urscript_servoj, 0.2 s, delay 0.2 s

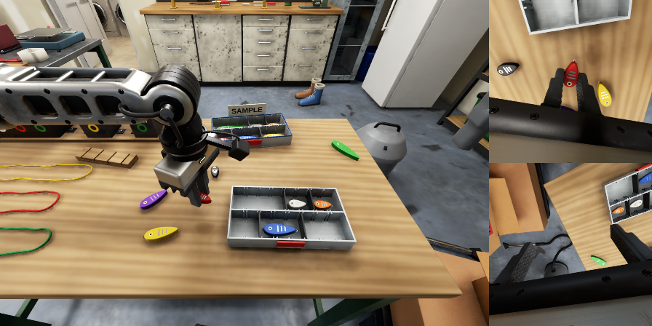R joints 131 67 -96 117 -60 110 -121, 321 -279 1088, 0 0 -100, 8 100 0, 110. L joints 93 42 -93 122 -88 88 -26, 351 124 896, 0 0 -100, -96 29 0, 20. Torso joints 348. Base. Head 6 45. Camera 121 9 1224, 71 8 -70, 11 -99 0
servoj([2.2809, 1.1688, -1.6707, 2.0497, -1.0530, 1.9195, -2.1042]) # right
rq_move(0) # right
servoj([1.6248, 0.7247, -1.6180, 2.1351, -1.5394, 1.5393, -0.4558]) # left
rq_move(209) # left
set_torso([0.348])
set_base([0.000, 0.000, 0.0000])
set_head([0.1071, 0.7791])

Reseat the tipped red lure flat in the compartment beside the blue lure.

servoj([2.2748, 1.1738, -1.6744, 2.0606, -1.0598, 1.9107, -2.1024]) # right
servoj([1.6608, 0.4832, -1.6099, 2.1344, -1.5018, 1.5315, 0.0799]) # left
rq_move(223) # left
set_torso([0.352])
set_head([0.1052, 0.7782])
